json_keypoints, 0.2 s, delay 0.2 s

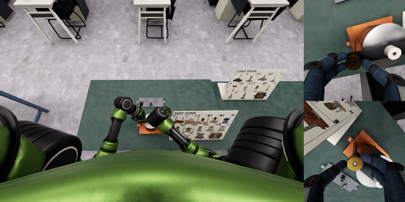R 302 -72 193, 0 0 -100, -74 68 0, 26, tips 0 -23 145, 12 20 146, -12 21 146. L 300 83 192, -1 1 -100, -33 -94 -1, 27, tips 0 22 145, 12 -22 146, -12 -21 146. Base. Head 0 66. Camera 91 0 968, 41 0 -91, 0 -100 0
{"right": {"points": [302.3, -72.0, 312.8, 319.0, -88.0, 192.7, 284.9, -56.7, 192.8], "thumb": [0.0, -22.9, 144.6], "index": [11.5, 20.1, 145.9], "middle": [-11.5, 20.9, 146.2]}, "left": {"points": [301.0, 81.8, 311.7, 292.5, 60.7, 191.5, 308.2, 104.9, 191.8], "thumb": [0.0, 22.5, 144.9], "index": [11.5, -21.6, 146.4], "middle": [-11.5, -21.3, 146.1]}, "base": [0.0, 0.0, 0.000], "head": [-0.002, 1.149]}

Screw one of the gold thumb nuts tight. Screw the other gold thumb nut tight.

{"right": {"points": [302.5, -70.9, 312.3, 324.8, -68.9, 192.2, 279.1, -73.9, 192.4], "thumb": [0.0, -23.0, 144.5], "index": [11.5, 19.4, 145.6], "middle": [-11.5, 20.8, 146.1]}, "left": {"points": [301.8, 82.1, 311.9, 312.9, 61.7, 191.7, 288.4, 103.7, 192.1], "thumb": [0.0, 22.6, 144.8], "index": [11.5, -23.1, 146.3], "middle": [-11.5, -22.5, 146.0]}, "base": [0.3, 0.1, 0.000]}
